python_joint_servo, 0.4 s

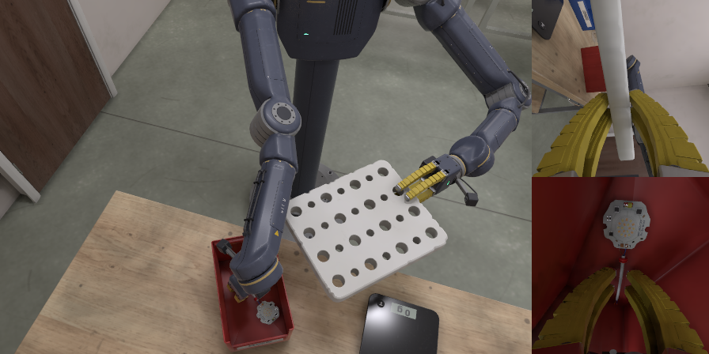R joints 76 -13 68 28 65 116 91, 770 -247 19, -17 -12 -98, 60 -80 -1, 16. L joints 37 47 -43 110 -75 23 -146, 624 122 191, 49 -87 0, 0 0 100, 24. Camera 1090 -209 992, -55 1 -83, 3 100 0
right.servo_j([1.333, -0.223, 1.186, 0.490, 1.141, 2.029, 1.586])
right.gripper.move(0.016)
left.servo_j([0.637, 0.823, -0.752, 1.925, -1.306, 0.404, -2.548])
left.gripper.move(0.024)

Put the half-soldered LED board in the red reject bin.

right.servo_j([1.338, -0.230, 1.185, 0.507, 1.129, 2.043, 1.568])
right.gripper.move(0.022)
left.servo_j([0.634, 0.822, -0.749, 1.925, -1.304, 0.404, -2.552])
left.gripper.move(0.017)
